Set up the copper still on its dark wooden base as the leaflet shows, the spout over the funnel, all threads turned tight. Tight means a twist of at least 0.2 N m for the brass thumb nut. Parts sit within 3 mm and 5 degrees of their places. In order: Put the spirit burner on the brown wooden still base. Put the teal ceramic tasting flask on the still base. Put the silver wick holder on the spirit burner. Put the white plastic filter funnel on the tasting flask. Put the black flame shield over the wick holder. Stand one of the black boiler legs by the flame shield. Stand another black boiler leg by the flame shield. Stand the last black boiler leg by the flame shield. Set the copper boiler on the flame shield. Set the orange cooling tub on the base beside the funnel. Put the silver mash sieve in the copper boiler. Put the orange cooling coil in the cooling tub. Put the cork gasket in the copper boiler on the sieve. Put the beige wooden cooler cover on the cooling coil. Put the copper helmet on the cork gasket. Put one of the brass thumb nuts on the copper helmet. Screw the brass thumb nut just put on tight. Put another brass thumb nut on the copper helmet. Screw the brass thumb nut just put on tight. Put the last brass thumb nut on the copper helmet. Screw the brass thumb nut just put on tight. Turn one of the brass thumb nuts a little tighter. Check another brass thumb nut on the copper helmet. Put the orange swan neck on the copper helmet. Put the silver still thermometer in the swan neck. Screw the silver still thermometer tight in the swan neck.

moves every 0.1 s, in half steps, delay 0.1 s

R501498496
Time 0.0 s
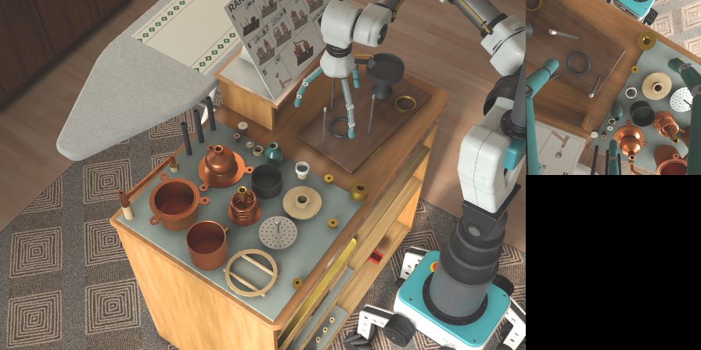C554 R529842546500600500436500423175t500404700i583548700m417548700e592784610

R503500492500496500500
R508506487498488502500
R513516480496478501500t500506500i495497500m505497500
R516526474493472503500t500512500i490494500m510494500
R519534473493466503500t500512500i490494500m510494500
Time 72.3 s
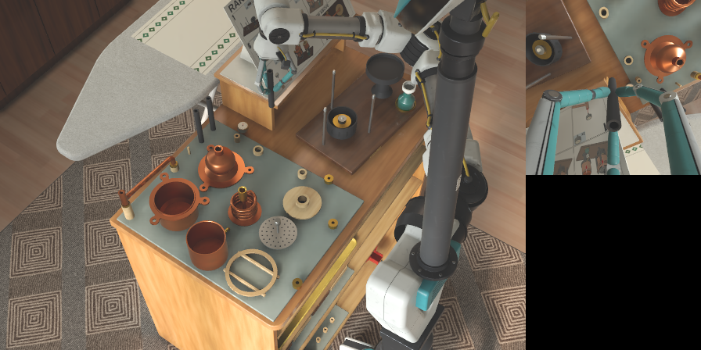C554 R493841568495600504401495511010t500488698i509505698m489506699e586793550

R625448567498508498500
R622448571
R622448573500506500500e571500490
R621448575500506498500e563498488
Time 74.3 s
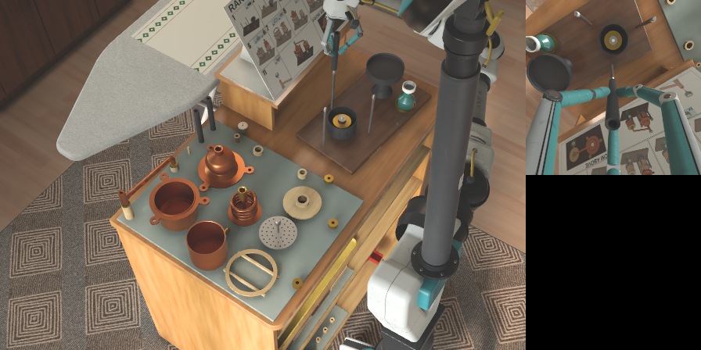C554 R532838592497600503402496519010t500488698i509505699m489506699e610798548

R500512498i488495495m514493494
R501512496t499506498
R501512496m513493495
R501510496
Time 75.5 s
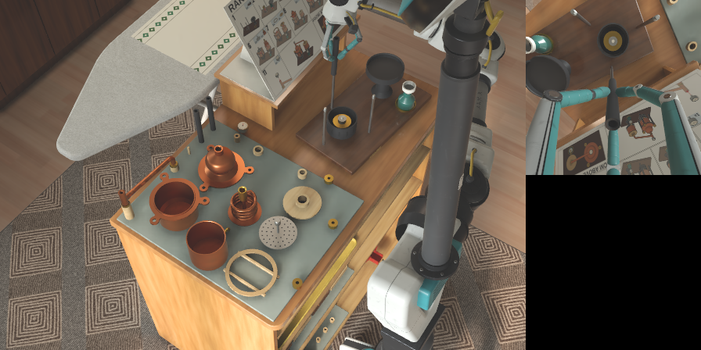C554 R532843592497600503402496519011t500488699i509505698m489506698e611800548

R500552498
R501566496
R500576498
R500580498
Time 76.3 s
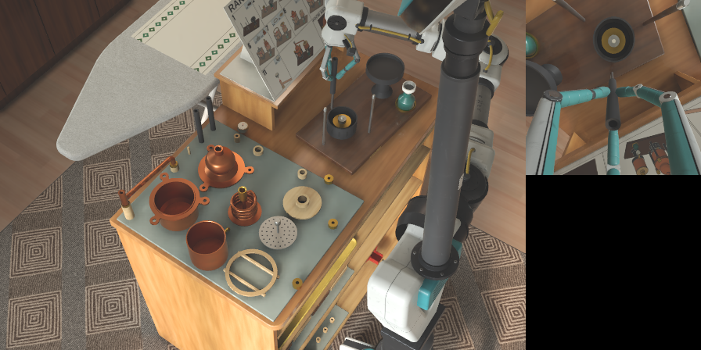C554 R532865592497600502402497519010t500488699i509505698m489506699e615805547

R501568496
R501552496
R503538496
R500522498
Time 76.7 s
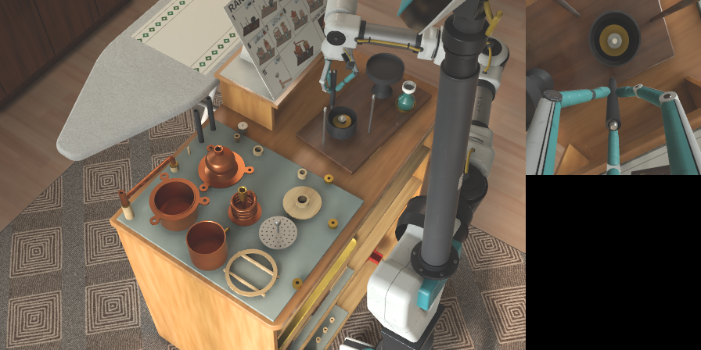C554 R532876592497600502402496519010t500488698i509505698m489506699e616807547

R501516496
hold
hold
hold
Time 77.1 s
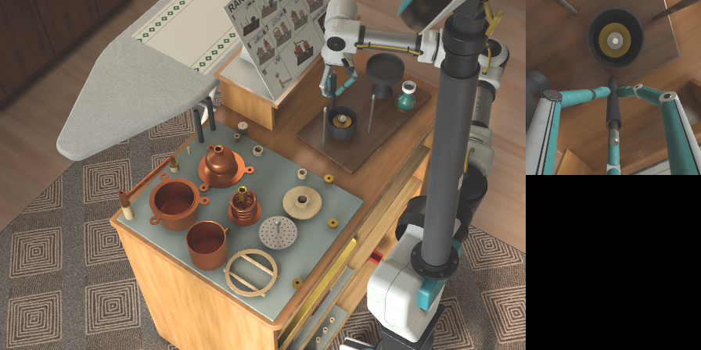C554 R532879592497600503402496519010t500488698i509505698m489506698e616808547

hold
Rt500503499i494497498m508496497
Rt500500501i500500501m500500501
Rt500499500i501501500m499500500
R500498498t500498500i501501500m499501500
Rt500498499i502501499m499501499
Rt500497500i502501500m498501500
Rt500495500i507504500m495503500
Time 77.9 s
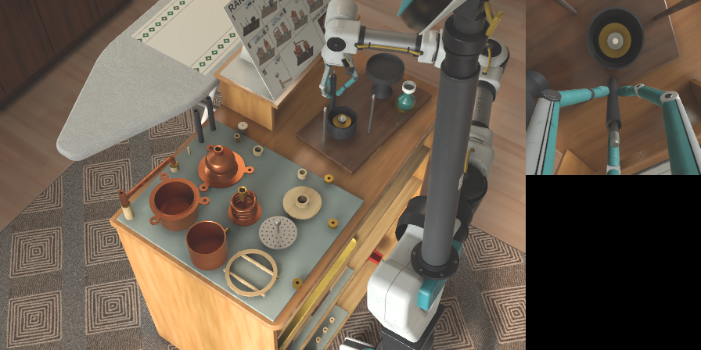C554 R532879592497600503402496519016t500485698i511507699m487507699e616808547

Rt500495501
Rt500496501
Rm498501501
R501486496
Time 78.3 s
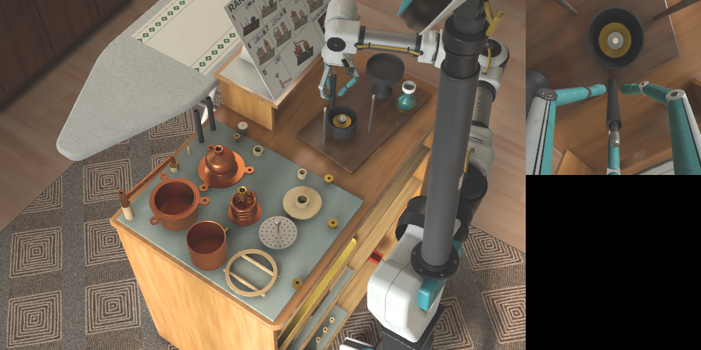C554 R532879593497600503402496519028t500479700i518510699m482510699e616808547

R501468496t500499500i501500501
R501448496
R501434496
R501428496
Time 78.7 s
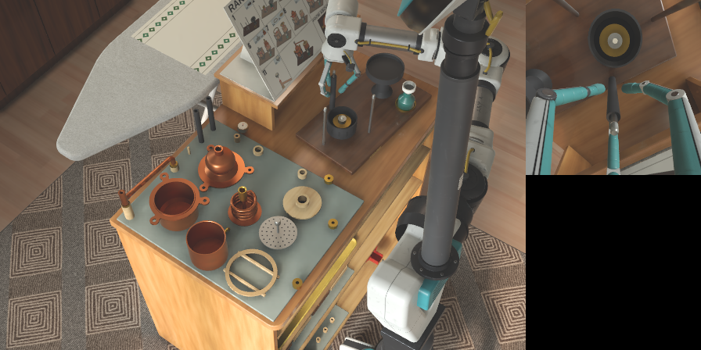C554 R532873592497600503402496519030t500478700i519511700m481511700e616807547

R498424498
R501424496
R501424496
R501418496e487478504
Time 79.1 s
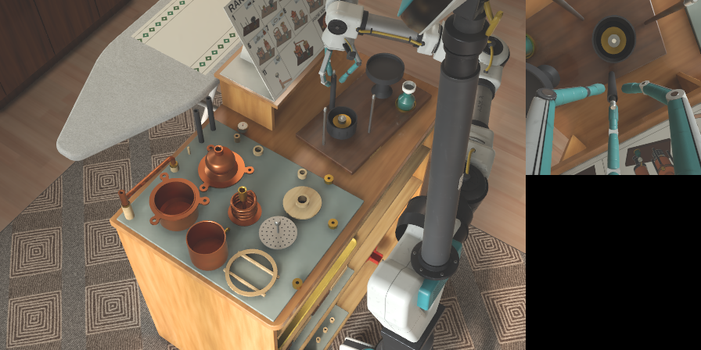C554 R532862592496600503402496519030t500478700i519511700m481511700e615805547

R501412496e485474504
R485414481
R459428455500498498500
R429452427
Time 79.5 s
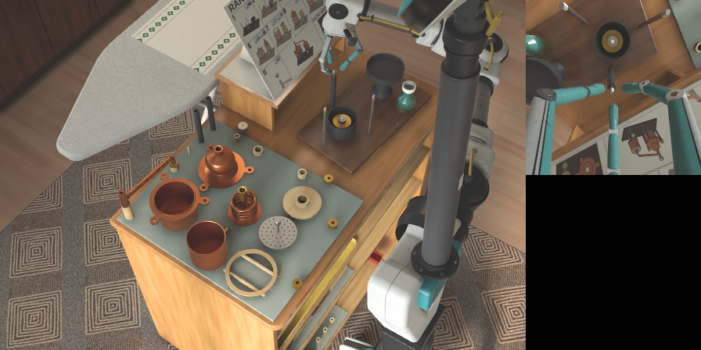C554 R530849590496600503402496518030t500478700i519511700m481511700e612801547

R408474406
R400490396500496500500e445486513
R396500391e437484512
R392502395e429482510
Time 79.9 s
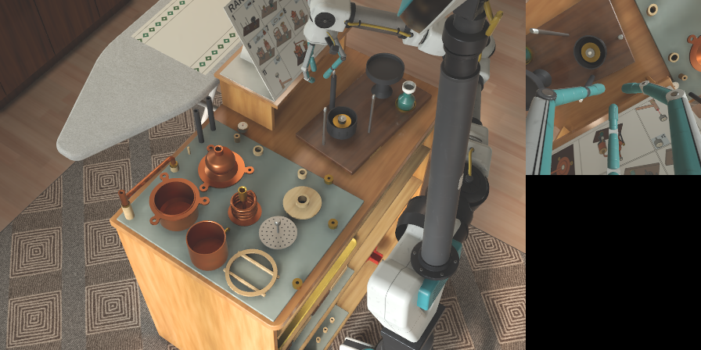C554 R515847576497600503401497517030t500478700i519511700m481511700e603798549

R385504400500498500500
R377504412500496500500
R369506425
R363504445500496500500
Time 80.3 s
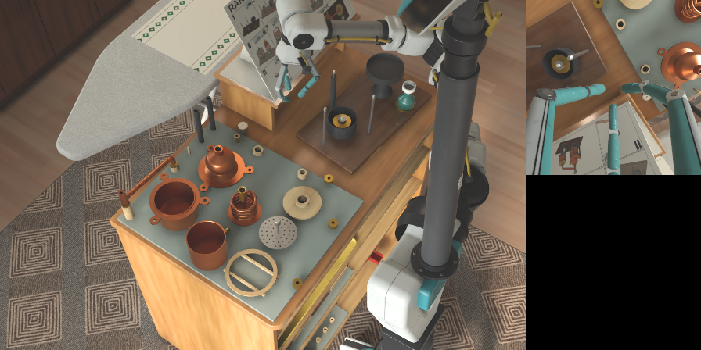C554 R497848562498600503401497515030t500478700i519511700m481511700e588795551

R356504464500496502500e367484492
R353504483500496502500
R351504504500496502500
R355504518
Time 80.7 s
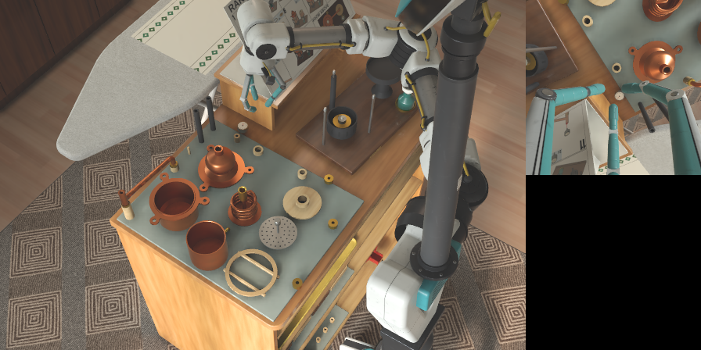C554 R474848558498600502401497513030t500478700i519511700m481511700e566793549

R355504531
R358504537502496500500
R360504539e335500422
R372512537e339502410
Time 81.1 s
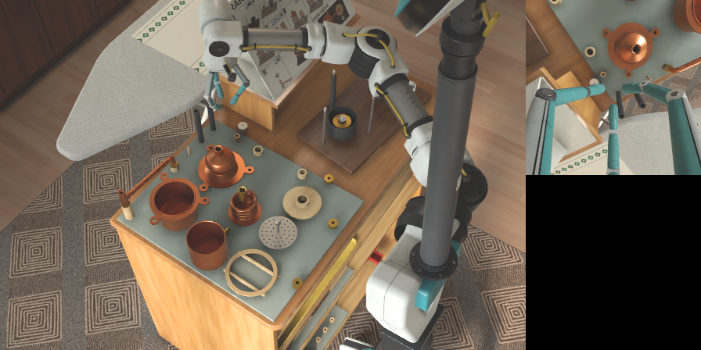C554 R451850564498600501401498511030t500478700i519511700m481511700e541793540

R396534529504498503500e360512416
R426550520504498503500e396530432
R459556513e440534462
R483546507e472528483
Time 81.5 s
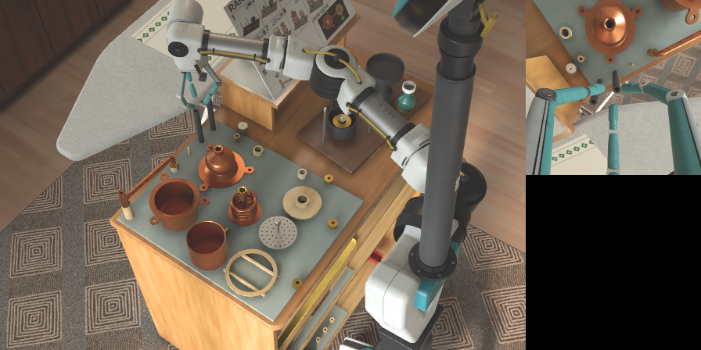C554 R437856568498600502401498510030t500478700i519511700m481511700e523795528

R498528502
hold
hold
hold
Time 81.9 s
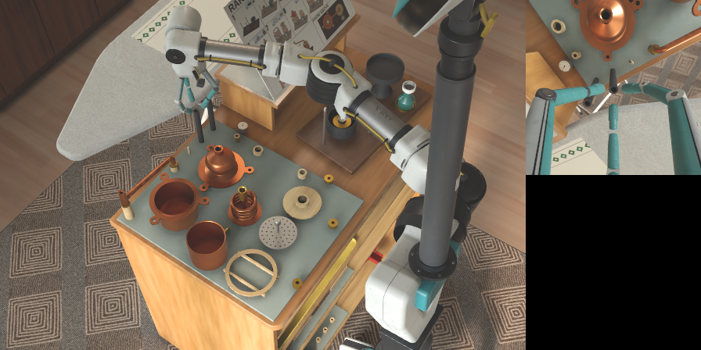C554 R436860568497600503401497510030t500478700i519511700m481511700e523797529

hold
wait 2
R503498494
hold
hold
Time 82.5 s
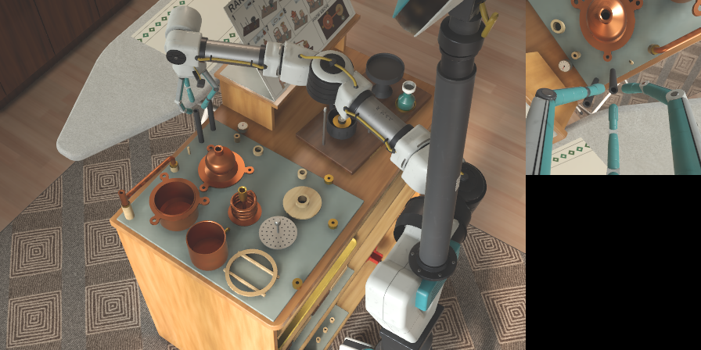C554 R436860568497600503401497510030t500478700i519511700m481511700e523797529

hold
R503512496
R503526496
R502542498
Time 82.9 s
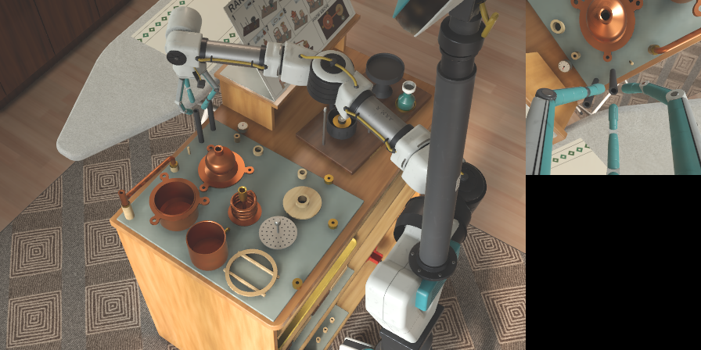C554 R436861568497600503401497510030t500478700i519511700m481511700e523798529

R500548498
R501550496498500500500
R501546496
R503546496
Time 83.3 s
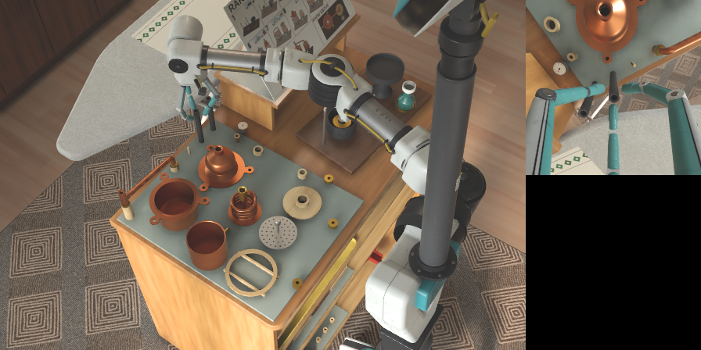C554 R436869568498600502401497510030t500478700i519511700m481511700e523802530

R503544496
R503542496
R503542494
R501538496
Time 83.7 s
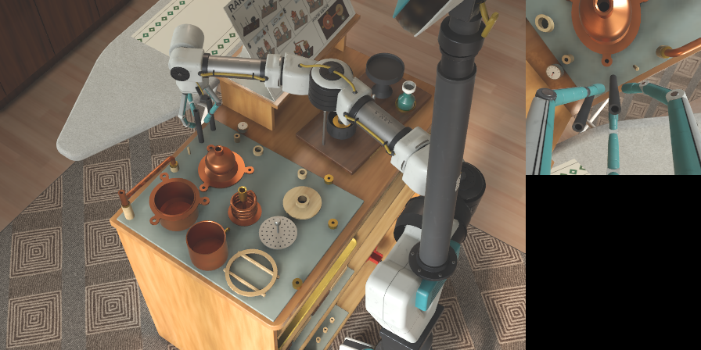C554 R436877568498600502401497510030t500478700i519511700m481511700e524806531

R501534496
R503522496
hold
hold
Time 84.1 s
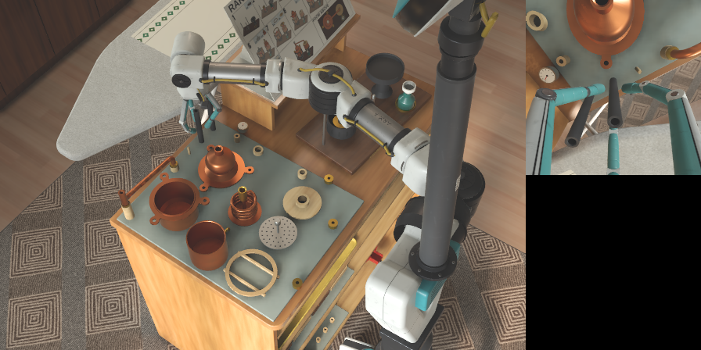C554 R436881568498600502401497510030t500478700i519511700m481511700e524809531

Rt500503500i497498500m503498500
Rt500505500i495497500m505497500
R501498496t500505500i495497500m505497500
Rt500505500i495497500m505497500
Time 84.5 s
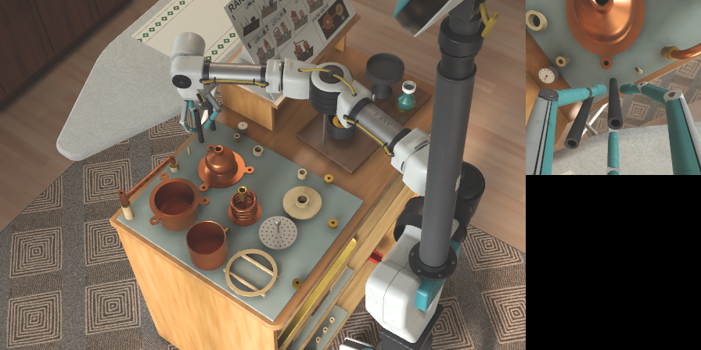C554 R436881568498600502401497510021t500483700i514508700m486508700e524809531

Rt500502499i496498499m503498499
Rt500507498i491495497m509495497
Rt500501500i498499499m502499499
Rt500505499i493496498m507496498
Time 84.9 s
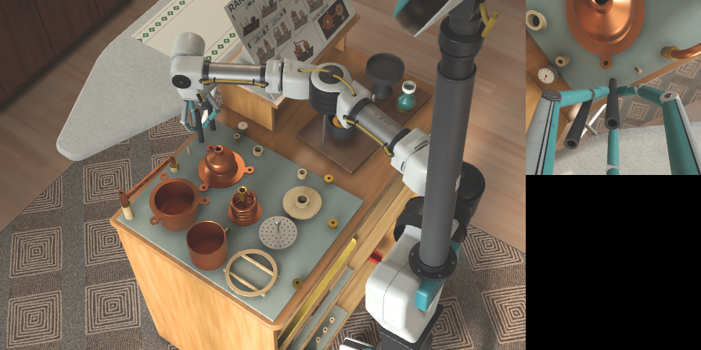C554 R436882568498600502401497510012t500487699i510506699m489506699e524809531

Rt500509497i488493495m513493495
Rt500511496i486492494m515492494
Rt500509497i488494495m513493495
Rt500508498i489495496m511493496
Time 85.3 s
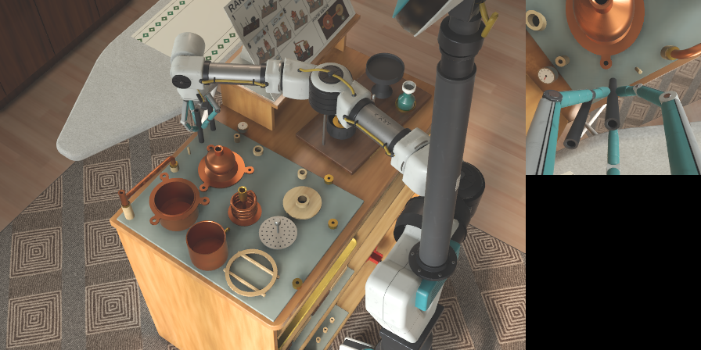C554 R436882568498600502401497510011t500488698i510505699m490506699e524809531

Rt500507498
hold
Rt500506498i491495497m510494496
R503494496i492496497m509495496
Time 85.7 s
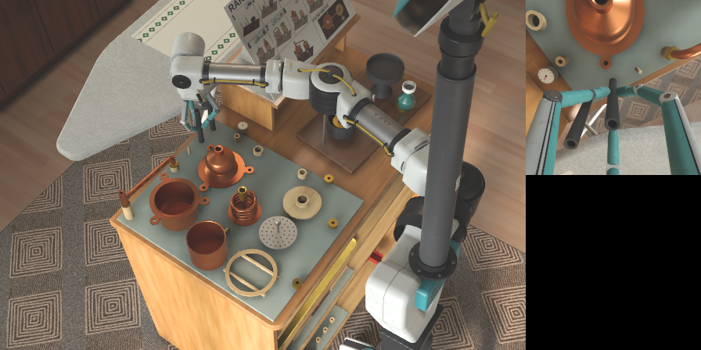C554 R436882568498600502401497510011t500488699i510505699m489506699e524809531

R503482496t500505498
R503468496m509495497
R503456496e493476493
R503448496t500507498i490495496m511494496
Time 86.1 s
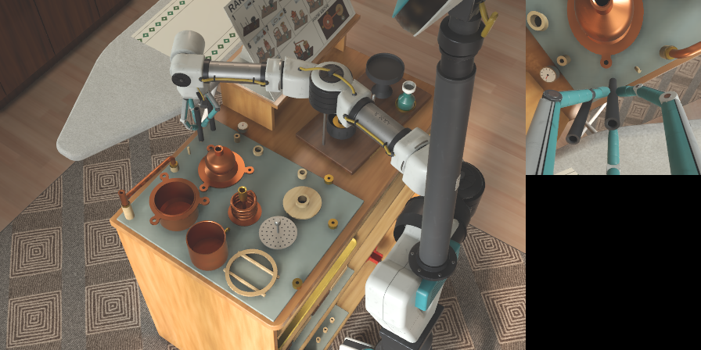C554 R436878568497600502401497510011t500488698i510505699m489506699e524807531

R503436496t500508498i489495496m512493495
R507424495
R534414489
R571410488t500506498i490495497m510494496
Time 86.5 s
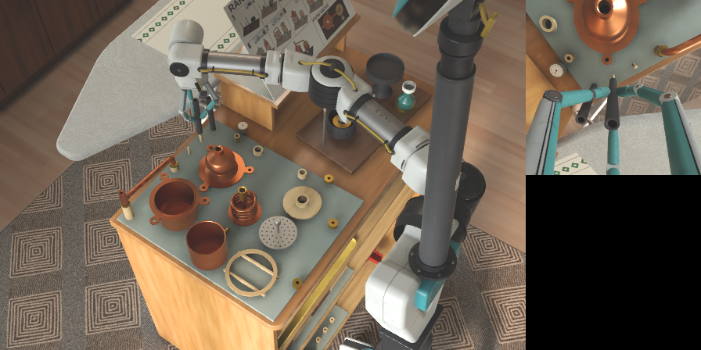C554 R437868568498600502401497510011t500488699i510506699m490506699e525801531

R606416485i491496497e622462571
R628424485t500505498i492496497m509495497
R637430482m508495497
R641434479i493497497
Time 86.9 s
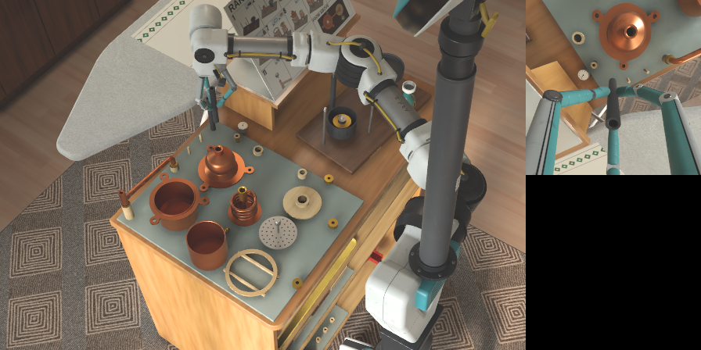C554 R454856567497600503401497510011t500488698i510506699m489506699e546796543

R641436479t500505499
R641434479t500506498i492496497m510494496e637482531
R641436479i490495497m511494496
R641434481i491495497m510494496
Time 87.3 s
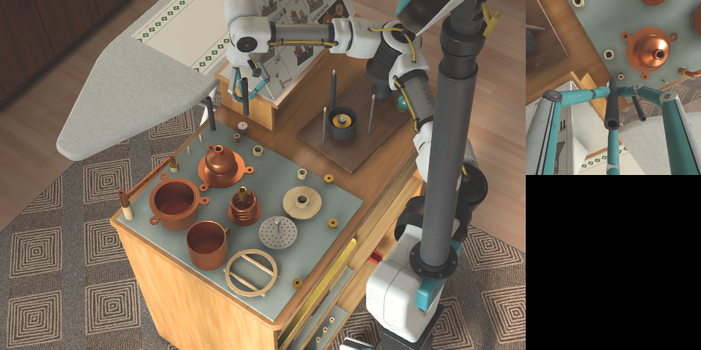C554 R476846564497600503401496510011t500488698i510506699m489506699e568793549

R641436479
R639434481
R639434481
R639434481e615496491
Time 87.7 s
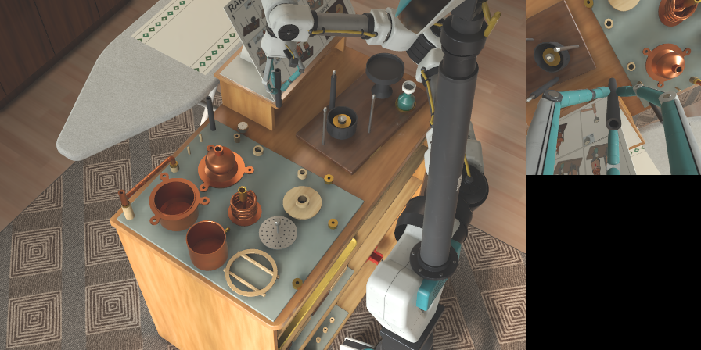C554 R498836562497600502401496510011t500488698i510505699m489506699e588792550

R641436481
R635444480
R608482484
R575522488
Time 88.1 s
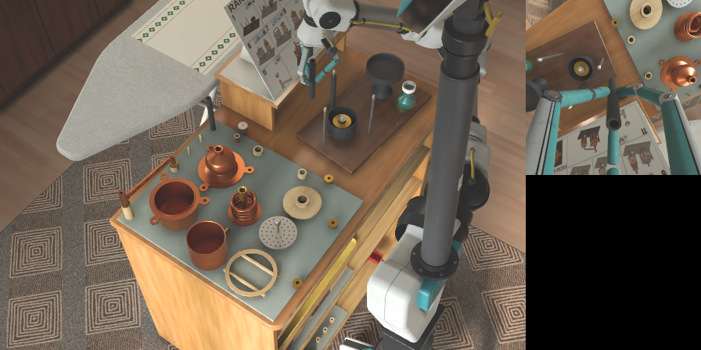C554 R519828560496600502401496510011t500488698i510505699m489506699e605792548

R542548493
R519550495498500498500
R507534495
hold
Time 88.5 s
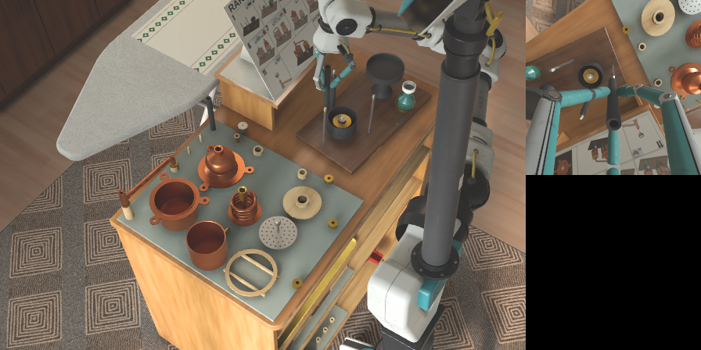C554 R524836559497600502401497510011t500488698i510505699m489506699e611796547

hold
hold
hold
Rt500505499i492496497m510495497
hold
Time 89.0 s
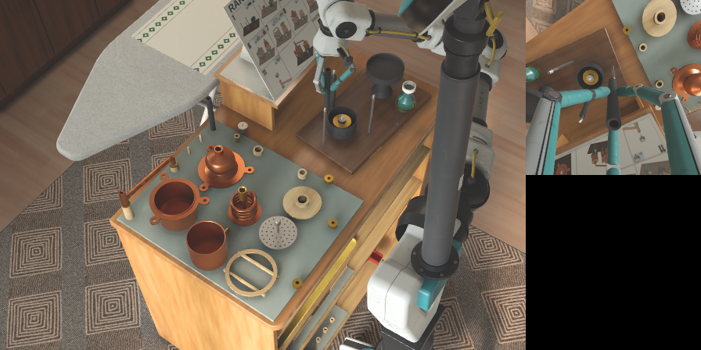C554 R524837559498600501401498510011t500488699i510505699m489506699e611797547

hold
R498498498i492497497m508495496
Rt500504499i494498498m507496497
Rt500503499i495499498m506497497
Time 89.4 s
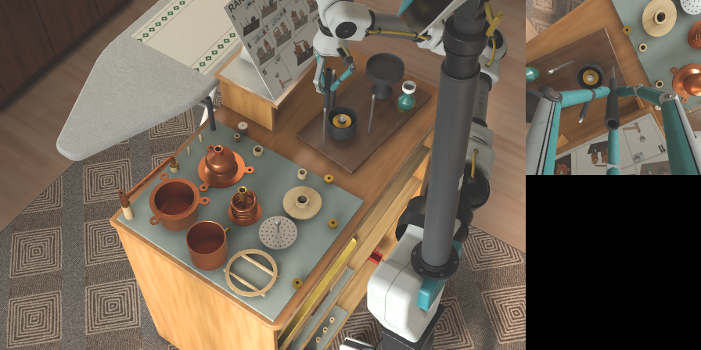C554 R524837559498600501401498510011t500487699i510506699m489506699e611797547

Rm506497498
hold
Rt500504499i494497498m507496498
Ri493496498m508496497
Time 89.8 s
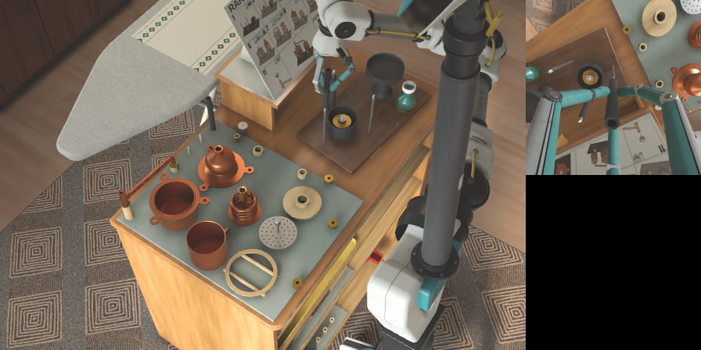C554 R524837559498600501401498510012t500487699i510506699m489506699e611797547

R499498496t500505499
R497500495503500496500
R497504493503500494500t500504499i494498498m507496498
R497508493t500503499i495498498m505497498
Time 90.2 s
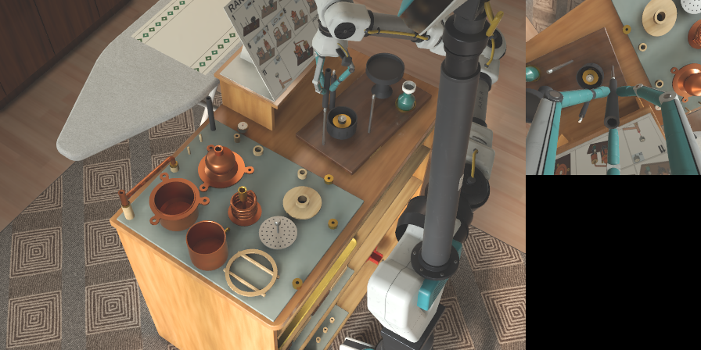C554 R524837559499600502401499510012t500487699i510506699m490506699e610797547

R499510496t500501499i498499499m503498499
R501510496
R501512496502500500500
R501512496t500504499i495498498m506497498
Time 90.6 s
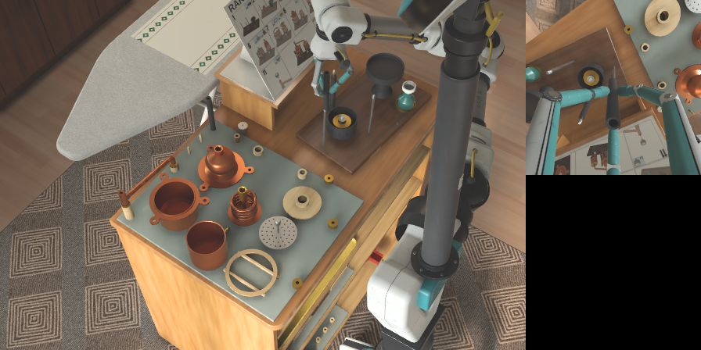C554 R524839559500600503401500510013t500487699i511506699m489506699e610797548

R501512496t500507498i491496497m509494496
R500508498i490495497m510494496
Ri491496497
Rt500505498i492496497m509495496
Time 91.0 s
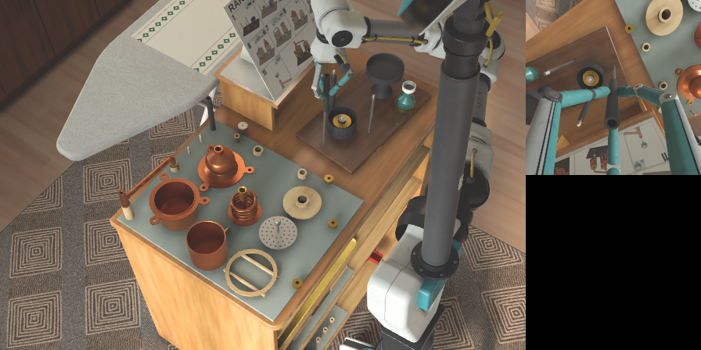C554 R524841559500600503401500510011t500488699i510506699m489506699e610798548

R501498496i493497497m508496497
Ri494497497m507496497
Ri493496498m508495497
Rt500507498i490495496m511493496
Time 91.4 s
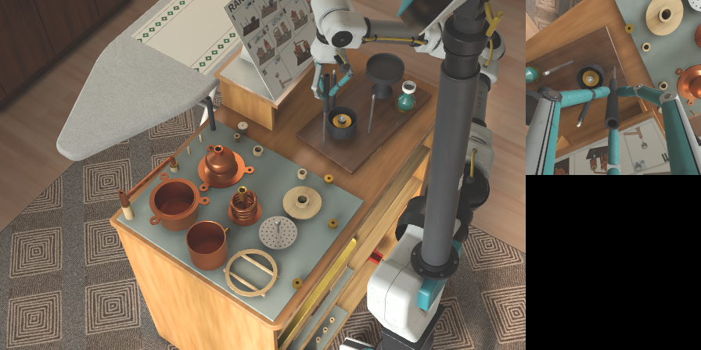C554 R524842559500600503401500510011t500488698i510506699m490506699e610798548

R499504496t500508498i488494496m513492495
R499514496i489494496m512493495
R499532496t500507498i490495496m511493496
R500548498t500506498i491496497m510494496
R500564498i492496497m509495496
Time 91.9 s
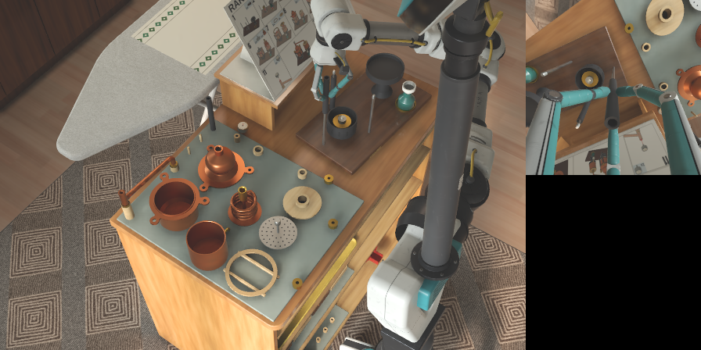C554 R524845559500600503401500510011t500488699i510506699m490506699e611799548

R501574496t500505499i493496498m508495497
R501580496
R501582496i493497497e517518497
R501584496t500504499i494498498m506496498
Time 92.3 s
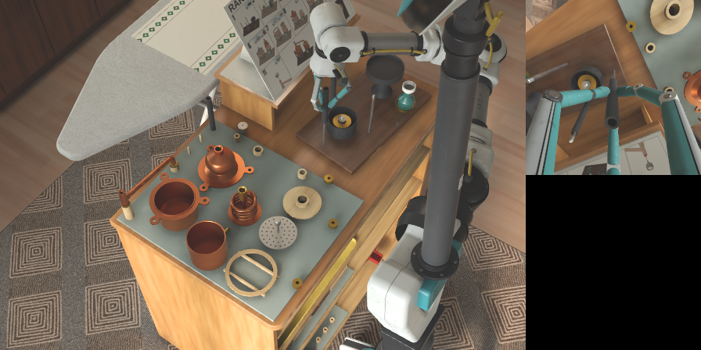C554 R523857559500600503401500510011t500487699i510506699m490506699e613803547

R500584498t500503498i496498498m505497498
R501580496t500502499i497499499m504497498
R501574496
R501558496t500505499i493497498m508495497
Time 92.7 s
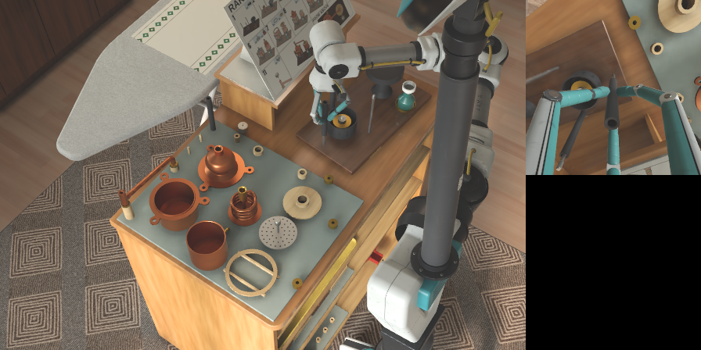C554 R524870559500600503401500510012t500487699i510506699m489506699e614806547

R501542496t500508497i490494496m512494495
R500526498
R500518498m511494496
R500510498m511493496
